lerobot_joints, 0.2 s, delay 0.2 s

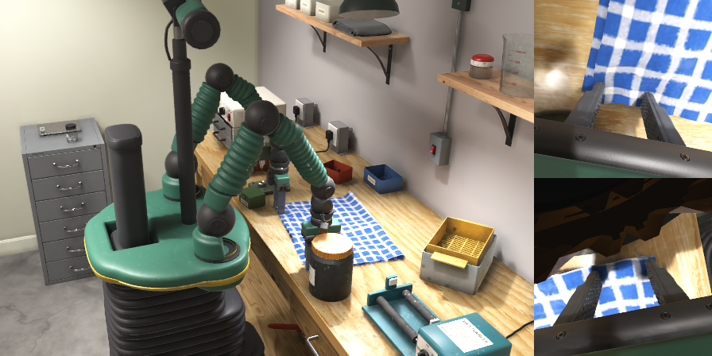R joints 13 18 12 130 -7 32 103, 384 -204 915, 0 0 -100, -99 14 0, 60. L joints 7 21 10 125 -7 34 1, 409 185 915, 0 1 -100, -14 -99 -1, 50. Torso joints 636. Base. Camera -355 -1655 1964, 33 84 -42, 93 -36 0
{"right_j1.pos": 12.6, "right_j2.pos": 18.3, "right_j3.pos": 12.4, "right_j4.pos": 130.1, "right_j5.pos": -7.0, "right_j6.pos": 32.2, "right_j7.pos": 103.1, "right_grip.pos": 55, "left_j1.pos": 6.6, "left_j2.pos": 21.3, "left_j3.pos": 10.0, "left_j4.pos": 124.8, "left_j5.pos": -7.3, "left_j6.pos": 34.3, "left_j7.pos": 0.9, "left_grip.pos": 46, "t1.pos": 635.6, "forward.pos": 0.0, "left.pos": 0.0, "turn_left.pos": 0.0}

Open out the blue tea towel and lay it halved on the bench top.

{"right_j1.pos": 12.5, "right_j2.pos": 18.7, "right_j3.pos": 12.4, "right_j4.pos": 130.0, "right_j5.pos": -7.0, "right_j6.pos": 32.2, "right_j7.pos": 103.2, "right_grip.pos": 55, "left_j1.pos": 8.0, "left_j2.pos": 21.7, "left_j3.pos": 9.5, "left_j4.pos": 124.6, "left_j5.pos": -7.7, "left_j6.pos": 33.9, "left_j7.pos": -0.6, "left_grip.pos": 46, "t1.pos": 635.0, "forward.pos": 0.1, "left.pos": 0.0, "turn_left.pos": 0.0}
